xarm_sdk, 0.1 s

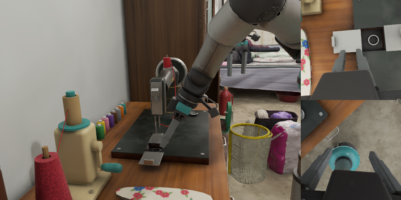R 399 -43 202, 1 0 -100, 0 -100 0, 80. L 231 473 75, 30 35 -88, 72 -69 -3, 22. Camera -337 868 396, 82 -51 -27, -54 -84 -4
right.set_servo_cartesian([398.9, -43.2, 201.6, -179.9, -0.4, 0.0])
right.set_gripper_position(850)
left.set_servo_cartesian([231.3, 473.0, 74.9, -178.0, -27.7, 45.1])
left.set_gripper_position(232)

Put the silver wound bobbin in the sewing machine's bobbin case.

right.set_servo_cartesian([363.6, -78.1, 201.1, -180.0, 0.0, 0.0])
left.set_servo_cartesian([249.9, 423.5, 69.8, -177.0, -20.8, 44.7])
